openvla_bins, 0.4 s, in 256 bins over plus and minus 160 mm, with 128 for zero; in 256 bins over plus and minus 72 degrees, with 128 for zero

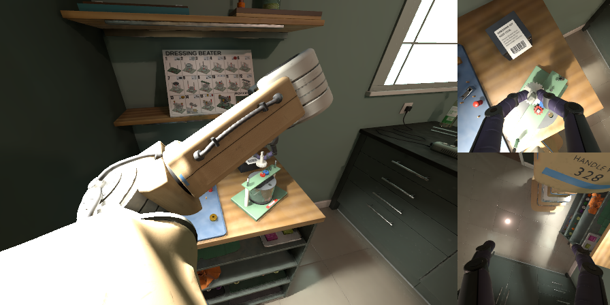R 306 199 -57, 0 86 52, -49 -45 75, 126, tips 0 -74 146, 0 74 147. L 141 19 695, 7 63 77, 98 11 -18, 10, tips 0 12 145, 0 -15 146. Base. Head 61 31. Camera 567, 0 -86 -52

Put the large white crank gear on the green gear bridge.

127 128 128 128 128 128 255 128 128 128 128 128 128 140 131 127 129 127 129 0 128 128 128 128 128 128 128 128 128 128 128
